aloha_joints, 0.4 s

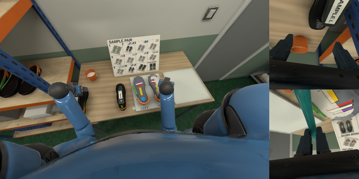R joints 2 -10 140 -22 -89 19, 452 -311 112, 60 -40 -70, 50 86 -6, 15. L joints 13 5 139 0 -112 -14, 473 308 144, 51 12 -85, -3 99 13, 94. Torso joints 643. Base. Head -10 60. Camera 97 -12 702, 49 -9 -87, -18 -98 0
[0.232, 0.090, 2.423, -0.001, -1.960, -0.241, 1.00, 0.029, -0.182, 2.446, -0.389, -1.549, 0.330, 0.16, 0.643, 0.000, 0.000, 0.000, -0.177, 1.049]

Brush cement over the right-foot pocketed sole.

[0.232, 0.090, 2.424, -0.001, -1.961, -0.242, 1.00, 0.002, -0.177, 2.441, -0.476, -1.599, 0.453, 0.00, 0.643, 0.000, 0.000, 0.000, -0.179, 1.048]
